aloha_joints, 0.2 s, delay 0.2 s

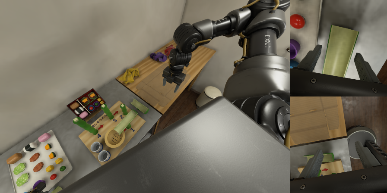R joints 117 57 -122 135 -74 4 53, 380 -358 251, 0 0 -100, -93 -37 0, 70. L joints 68 82 -121 131 -46 -34 -126, 208 446 44, 0 0 -100, -95 -32 0, 72. Torso joints 875. Base. Camera 114 -35 710, 50 -28 -82, -49 -87 0
[1.184, 1.436, -2.121, 2.288, -0.809, -0.599, -2.192, 0.65, 2.041, 0.994, -2.125, 2.359, -1.286, 0.071, 0.927, 0.63, 0.875, 0.000, 0.000, 0.000]

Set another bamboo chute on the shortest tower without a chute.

[1.181, 1.435, -2.123, 2.286, -0.798, -0.602, -2.198, 0.36, 2.041, 0.993, -2.125, 2.359, -1.286, 0.071, 0.927, 0.63, 0.875, 0.000, 0.000, 0.000]
